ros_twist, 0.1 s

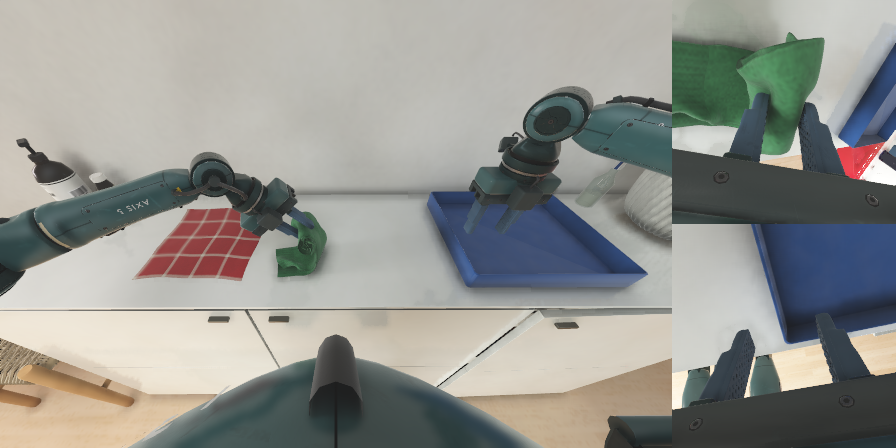R 435 -298 132, 0 0 -100, -1 -100 0, 53. L 473 75 89, 19 -61 -77, 21 -74 64, 27. Base. Head 0 43. Camera 112 0 439, 73 0 -68, 0 -100 0

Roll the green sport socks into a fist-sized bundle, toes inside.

right_twist: {linear: {x: 0.000, y: 0.000, z: 0.000}, angular: {x: 0.00, y: 0.00, z: 0.00}}
right_gripper: {position: 0.053}
left_twist: {linear: {x: 0.022, y: -0.058, z: 0.003}, angular: {x: 0.93, y: 0.15, z: -0.22}}
left_gripper: {position: 0.038}
cmd_vel: {linear: {x: 0.000, y: 0.000}, angular: {z: 0.00}}
head: {pan: 0.00, tilt: 0.00}
